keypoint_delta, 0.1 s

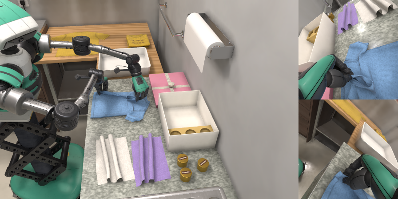R -296 873 1121, 0 100 -1, -10 1 99, 0, tips 15 37 125, 22 51 126, 6 53 126, -13 47 121, -28 49 110. L -63 844 1027, -9 98 15, -49 -17 85, 0, tips 14 -48 123, 22 -54 127, 4 -45 124, -12 -47 122, -27 -49 109. Base. Camera 890, 0 64 77, 100 0 0

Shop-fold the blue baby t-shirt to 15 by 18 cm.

R500501500499500505500500496t507548471i496473486m498485492r500500500l500500500 L500500500t508462474i496529485m501511494r500499500
